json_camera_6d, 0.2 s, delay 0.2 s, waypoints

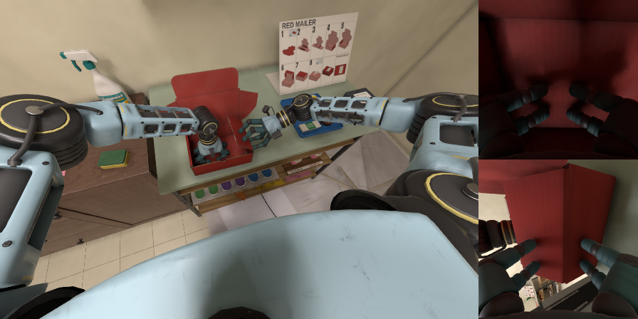R 26 -73 596, -84 44 31, 46 30 83, 61, tips 18 -38 123, 19 39 124, -19 42 125, -19 -36 122. L -108 -5 659, -3 48 88, 95 -25 17, 25, tips 19 21 109, 19 -20 109, -19 -19 109, -19 19 109. Base. Head -17 61. Camera 572, 3 -49 -87
{"right": {"position": [0.026, -0.073, 0.596], "rotation": [-0.275, -0.844, 0.460, 0.461, 0.304, 0.833], "gripper": 0.061, "thumb": [0.018, -0.038, 0.123], "index": [0.019, 0.039, 0.124], "middle": [-0.019, 0.042, 0.125], "ring": [-0.019, -0.036, 0.122]}, "left": {"position": [-0.108, -0.005, 0.659], "rotation": [-0.298, -0.840, 0.454, 0.954, -0.248, 0.168], "gripper": 0.025, "thumb": [0.019, 0.021, 0.109], "index": [0.019, -0.020, 0.109], "middle": [-0.019, -0.019, 0.109], "ring": [-0.019, 0.019, 0.109]}, "base": [0.000, 0.000, 0.000], "head": [-0.305, 1.071]}

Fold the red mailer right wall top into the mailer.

{"right": {"position": [0.016, -0.062, 0.613], "rotation": [-0.275, -0.843, 0.463, 0.663, 0.182, 0.726], "gripper": 0.059, "thumb": [0.019, -0.037, 0.124], "index": [0.019, 0.035, 0.125], "middle": [-0.019, 0.035, 0.126], "ring": [-0.019, -0.034, 0.123]}, "left": {"position": [-0.108, 0.001, 0.667], "rotation": [-0.294, -0.838, 0.459, 0.955, -0.244, 0.166], "gripper": 0.030, "thumb": [0.019, 0.023, 0.111], "index": [0.019, -0.022, 0.112], "middle": [-0.019, -0.025, 0.113], "ring": [-0.019, 0.023, 0.112]}, "base": [0.000, 0.000, 0.001], "head": [-0.302, 1.069]}
